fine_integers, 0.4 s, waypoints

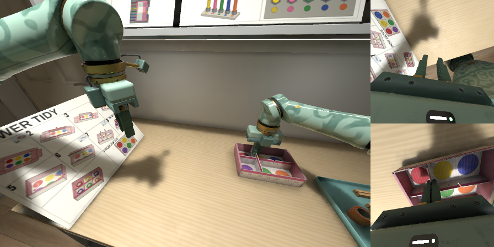R 641 -196 848, 0 -1 -100, 0 -100 1, 1. L 440 213 1056, 1 -1 -100, -56 -83 0, 24. Base. Camera 224 18 1238, 82 17 -55, 21 -98 0
64120,-19575,84830,31360,-66,10,88,43977,21338,105558,30004,-9224,205,2403,0,0,0

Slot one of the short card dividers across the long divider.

64155,-19524,83627,31365,-47,17,0,43869,21355,105460,29965,-9163,296,2403,0,6,-1
